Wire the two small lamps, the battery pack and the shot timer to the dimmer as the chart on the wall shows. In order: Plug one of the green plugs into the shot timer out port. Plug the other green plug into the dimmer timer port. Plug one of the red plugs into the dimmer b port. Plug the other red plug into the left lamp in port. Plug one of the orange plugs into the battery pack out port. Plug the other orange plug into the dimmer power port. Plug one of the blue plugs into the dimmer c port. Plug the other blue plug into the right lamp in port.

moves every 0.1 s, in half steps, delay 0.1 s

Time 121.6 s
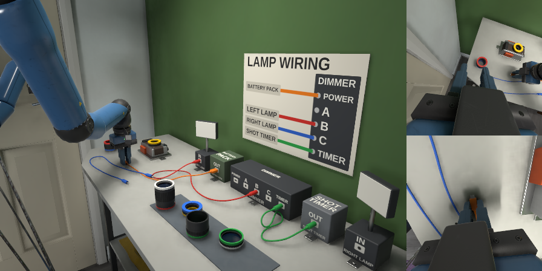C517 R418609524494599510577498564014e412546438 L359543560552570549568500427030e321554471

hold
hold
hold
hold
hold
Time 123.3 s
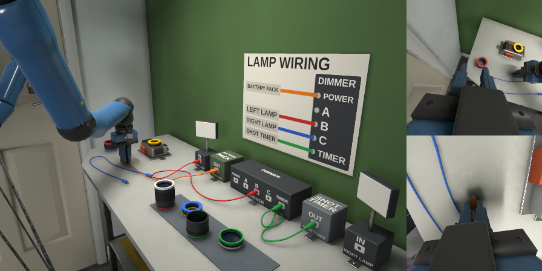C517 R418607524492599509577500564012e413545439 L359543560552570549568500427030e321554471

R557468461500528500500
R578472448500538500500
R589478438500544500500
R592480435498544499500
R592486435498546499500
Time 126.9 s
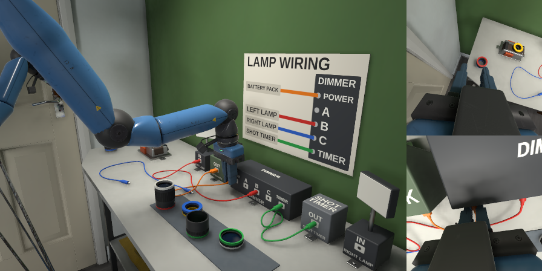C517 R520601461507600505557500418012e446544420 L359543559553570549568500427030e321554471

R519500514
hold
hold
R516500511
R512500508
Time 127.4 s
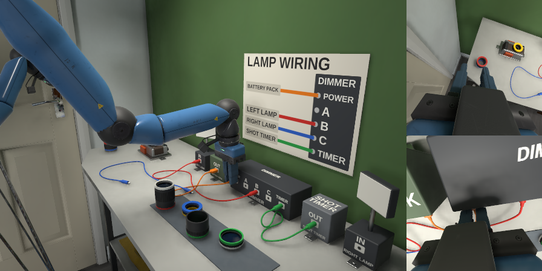C517 R521601461506600505557500417012e448543421 L359543559553569549568500427030e321554471

R509500505
R505500504
R501500502
R498500499
hold
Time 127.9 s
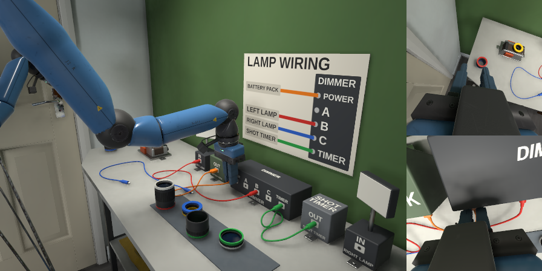C517 R521601461508599506557500418012e446544420 L359543560552570549568500427030e321554471

R498498499500500500500
hold
hold
R496500499500500500512
hold
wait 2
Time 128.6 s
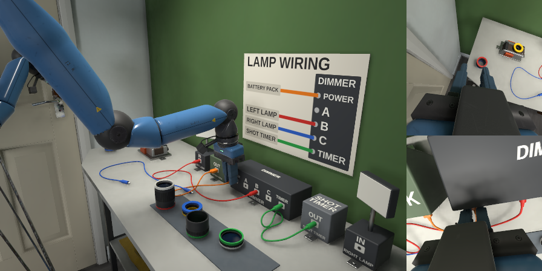C517 R520601461509599506556500417020e445544419 L359543560552570549568500427030e321554471

R500496500
R501490498
R496480499
R487472500500504500500
R472468509500510500504
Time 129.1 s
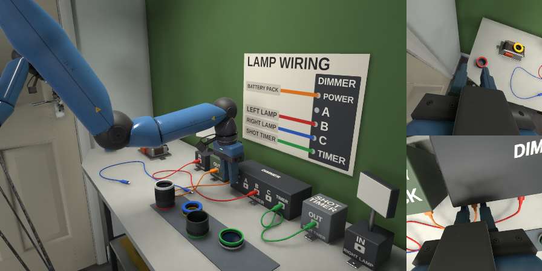C517 R520599461509599506556500417024e444545419 L359543560552570549568500427030e321554471

R453474524500522500500
R434482539500532500500
R419492549501540498500
R410498557501546498500
R408500558500548500500
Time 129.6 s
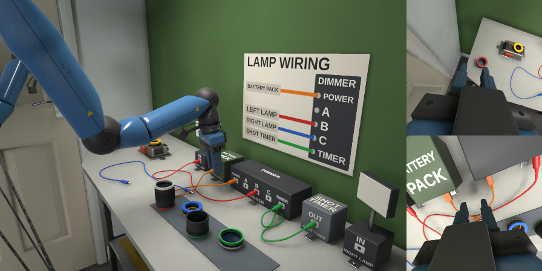C517 R503593470512599503531500405028e433549420 L359543560552570549568500427030e321554471

R406498558500548500500
R408498558502548499500
R406500558502548499500
R408498558500548500500
R408498558500548500500
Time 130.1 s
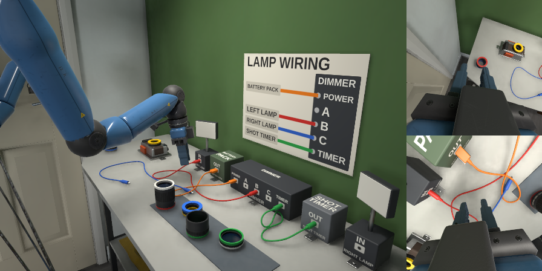C517 R480593485514599499490500400028e425550423 L359543560552570549568500427030e321554471

R408498558500548500500
R408498557500546500500
R411498553500544500500
R424498547500538500500
R444498534500528500500
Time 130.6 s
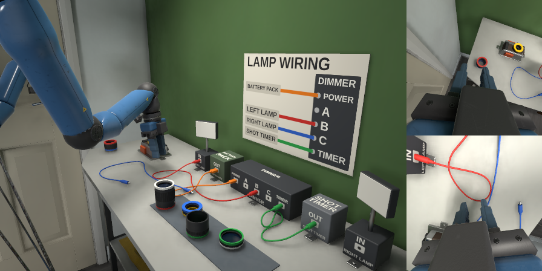C517 R455593501513599492448500414028e420548432 L359543560552570549568500427030e321554471

R467500521502518501500
R487500509
hold
hold
hold
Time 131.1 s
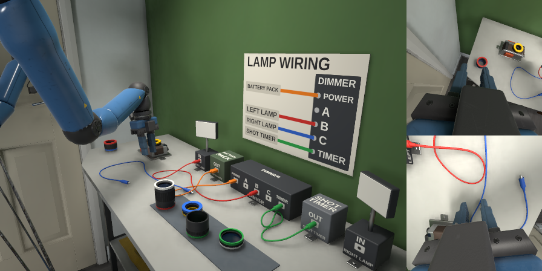C517 R447592506512599491436500423028e418546436 L359543560552570549568500427030e321554471

B499498500
B497492500
B493481500
B490471500
B487462499
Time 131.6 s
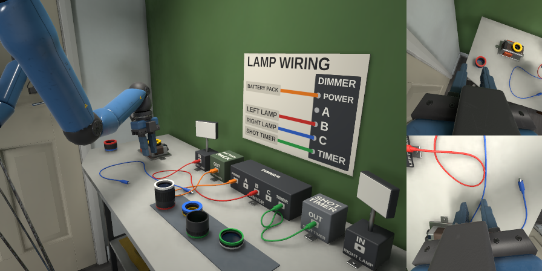C517 R448593504512599490437500423028e421546432 L361544557553570548568499427030e323554467

B485457499
B483455500
B484457500
B486461499
B488467500
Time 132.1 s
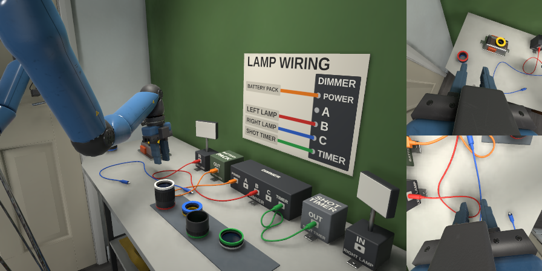C517 R463592482511599491436500423028e435546412 L376543536552570549568500427030e337554447

B491475500
B495486500
R497500503
hold
hold
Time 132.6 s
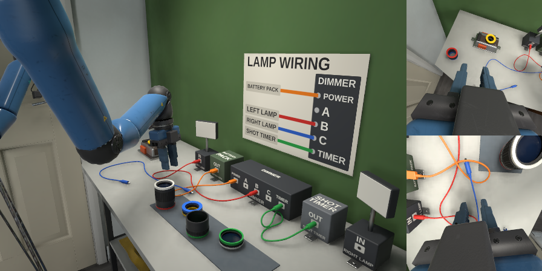C517 R470592472511599491436500423028e441546402 L383543526552570549568500427030e344554438

hold
hold
hold
R501510498505500506488
R496522501508500509500
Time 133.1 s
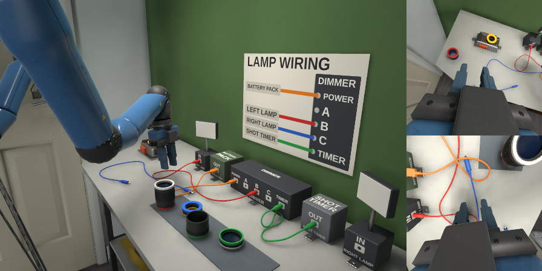C517 R470592473512599491436500423028e441546402 L383543526553570549568500427030e344554438

R496528501507500510500
R498526499507502510500
R499516498
R499504498503500503500
hold
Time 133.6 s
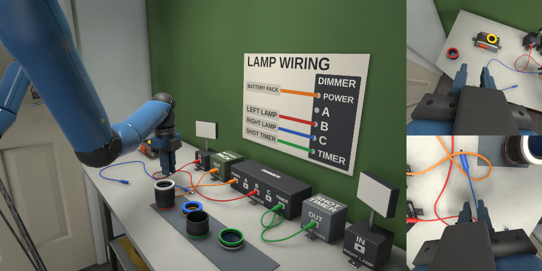C517 R469599473504600497436500423016e442548399 L382543527553570549568500427030e344554438

hold
hold
hold
hold
R499500502
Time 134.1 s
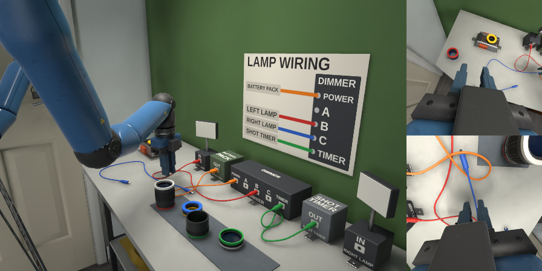C517 R469598473503600498436500423016e442548399 L383543526553570549568500427030e344554438

hold
hold
hold
R498508501
R495518503500498500500
R493530504
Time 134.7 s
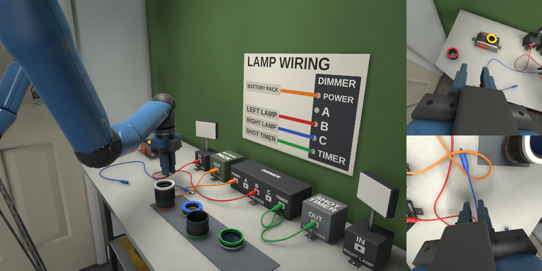C517 R469599473503600498436500423016e442548399 L383543526553570549568500427030e344554438

R490536505498498499500
R492534506
R495528503
R498522499502498501500
R500514500
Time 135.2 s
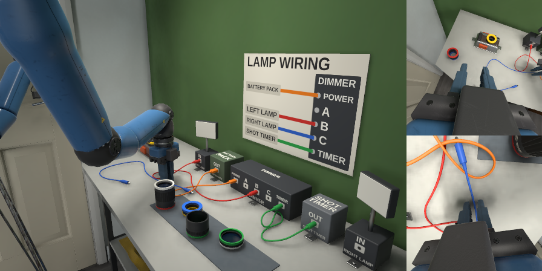C517 R467608474503600497437499422016e441547400 L383543526553570549568500427030e344554438

hold
R500500500
hold
hold
R500500500500500500484
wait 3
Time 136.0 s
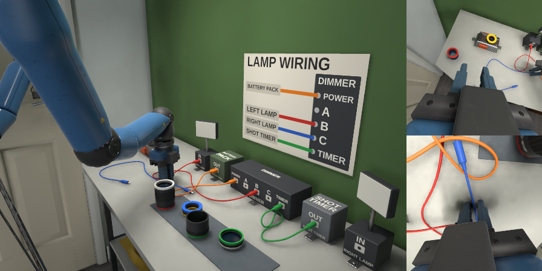C517 R467610475503600497438500422016e441547400 L383543526553570549568500427030e344554438

hold
hold
hold
hold
R499492498
R498484499
